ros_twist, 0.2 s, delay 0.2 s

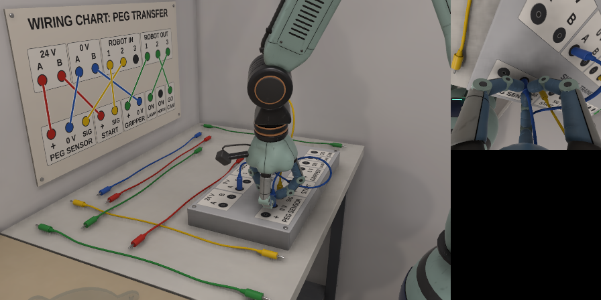R 306 -100 54, 0 -22 -98, -3 -98 22, 7, tips 0 -12 132, 10 6 132, -10 6 132. Base. Camera 139 612 436, 33 -87 -36, -94 -35 -1

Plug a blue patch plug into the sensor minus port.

twist: {linear: {x: -0.002, y: 0.001, z: 0.105}, angular: {x: 0.00, y: 0.00, z: 0.00}}
gripper: {position: 0.023}
thumb: {thumb_x: 0.000, thumb_y: -0.020, thumb_z: 0.010}
index: {index_x: 0.033, index_y: 0.017, index_z: 0.020}
middle: {middle_x: -0.032, middle_y: 0.018, middle_z: 0.020}
cmd_vel: {linear: {x: 0.000, y: 0.000}, angular: {z: 0.00}}
